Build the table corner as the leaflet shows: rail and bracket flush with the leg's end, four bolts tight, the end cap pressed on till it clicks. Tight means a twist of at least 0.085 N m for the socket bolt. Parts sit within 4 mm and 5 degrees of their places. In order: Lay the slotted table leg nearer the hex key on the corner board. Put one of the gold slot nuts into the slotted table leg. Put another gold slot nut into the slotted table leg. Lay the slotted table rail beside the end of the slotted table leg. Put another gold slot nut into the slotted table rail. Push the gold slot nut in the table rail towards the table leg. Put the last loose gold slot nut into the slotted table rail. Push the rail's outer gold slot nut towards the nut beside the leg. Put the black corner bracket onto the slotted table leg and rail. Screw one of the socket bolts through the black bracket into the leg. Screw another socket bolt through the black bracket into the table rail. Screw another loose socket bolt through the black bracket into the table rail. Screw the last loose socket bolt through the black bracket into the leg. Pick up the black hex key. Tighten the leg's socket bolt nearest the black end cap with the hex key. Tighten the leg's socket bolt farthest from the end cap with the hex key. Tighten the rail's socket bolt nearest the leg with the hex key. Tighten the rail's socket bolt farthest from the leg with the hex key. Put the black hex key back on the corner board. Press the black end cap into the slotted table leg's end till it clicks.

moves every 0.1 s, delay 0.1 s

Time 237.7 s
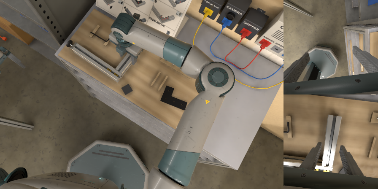C576 R487738348501600500581500441054e557667298 L378709314500600500556500583128e304673290

R539494479502508499500e534492479
R552498473502512498500e544494471
R559499469502513498500
R562499467502514498500
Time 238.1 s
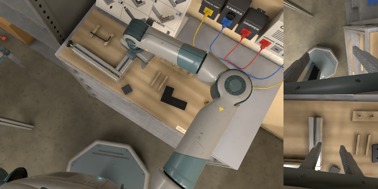C576 R502737340502600503573500432054e570665289 L378709314500600500556500583128e304673290

R563499466502514498500
R563499466502514497500
R564499466502514497473
R564499467501515497500e541501451
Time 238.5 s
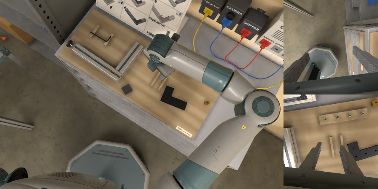C576 R524737329506600505561501421052e587666273 L378709314500600500556500583128e303673290

R564499467501515497500e538501449
R563500467501514497500e534500448
R562500466501514497500
R562499466501514496500
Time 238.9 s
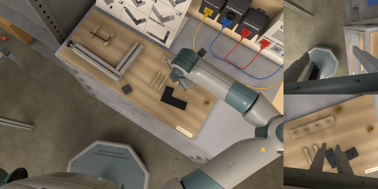C576 R545737317509599506547501412027e600666254 L379709313500600500556500583128e304674290

R563499466501514496500
R562500467501514496500
R559501469501514497500
R549509474501511497500
